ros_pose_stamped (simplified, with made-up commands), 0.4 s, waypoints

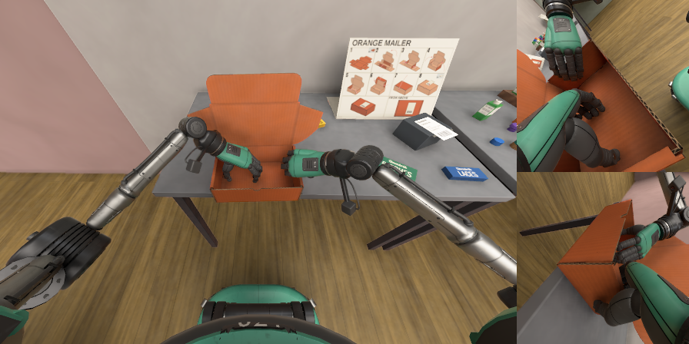R 494 -118 821, 62 -1 -79, 1 100 0, 4, tips 17 39 123, 21 57 123, 5 58 124, -12 59 120, -27 60 109. L 477 53 798, 1 -2 -100, 1 100 -2, 67, tips 15 -5 124, 21 -87 125, 3 -87 124, -13 -88 122, -27 -91 109. Base. Head 0 43. Camera 150 -1 1255, 61 0 -79, 0 -100 0
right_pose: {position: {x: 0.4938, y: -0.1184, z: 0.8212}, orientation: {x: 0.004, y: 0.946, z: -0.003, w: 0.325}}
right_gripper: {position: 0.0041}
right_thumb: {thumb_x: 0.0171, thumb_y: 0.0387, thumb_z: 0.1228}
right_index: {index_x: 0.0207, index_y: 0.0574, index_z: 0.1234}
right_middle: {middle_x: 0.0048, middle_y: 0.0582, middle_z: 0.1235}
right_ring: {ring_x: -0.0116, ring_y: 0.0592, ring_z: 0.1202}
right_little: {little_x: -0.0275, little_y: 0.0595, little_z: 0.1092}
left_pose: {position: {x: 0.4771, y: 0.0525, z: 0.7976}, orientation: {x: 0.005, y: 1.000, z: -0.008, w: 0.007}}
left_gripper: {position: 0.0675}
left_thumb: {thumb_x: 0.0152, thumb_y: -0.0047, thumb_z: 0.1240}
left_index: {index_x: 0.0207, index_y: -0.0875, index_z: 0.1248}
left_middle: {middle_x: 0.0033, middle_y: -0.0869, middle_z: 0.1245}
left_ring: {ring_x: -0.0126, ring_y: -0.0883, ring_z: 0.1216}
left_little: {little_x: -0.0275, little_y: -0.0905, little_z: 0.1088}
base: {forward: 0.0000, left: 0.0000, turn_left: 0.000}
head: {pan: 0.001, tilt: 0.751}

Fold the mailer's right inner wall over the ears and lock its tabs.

right_pose: {position: {x: 0.4954, y: -0.1160, z: 0.8258}, orientation: {x: 0.006, y: 0.945, z: 0.000, w: 0.328}}
right_gripper: {position: 0.0000}
right_thumb: {thumb_x: 0.0145, thumb_y: 0.0620, thumb_z: 0.1125}
right_index: {index_x: 0.0206, index_y: 0.0478, index_z: 0.1198}
right_middle: {middle_x: 0.0048, middle_y: 0.0509, middle_z: 0.1201}
right_ring: {ring_x: -0.0114, ring_y: 0.0565, ring_z: 0.1193}
right_little: {little_x: -0.0274, little_y: 0.0591, little_z: 0.1090}
left_pose: {position: {x: 0.4746, y: 0.0537, z: 0.7863}, orientation: {x: 0.007, y: 1.000, z: 0.001, w: 0.001}}
left_gripper: {position: 0.0648}
left_thumb: {thumb_x: 0.0148, thumb_y: -0.0077, thumb_z: 0.1247}
left_index: {index_x: 0.0210, index_y: -0.0865, index_z: 0.1250}
left_middle: {middle_x: 0.0036, middle_y: -0.0874, middle_z: 0.1248}
left_ring: {ring_x: -0.0126, ring_y: -0.0885, ring_z: 0.1216}
left_little: {little_x: -0.0275, little_y: -0.0906, little_z: 0.1091}
base: {forward: 0.0003, left: 0.0000, turn_left: 0.000}
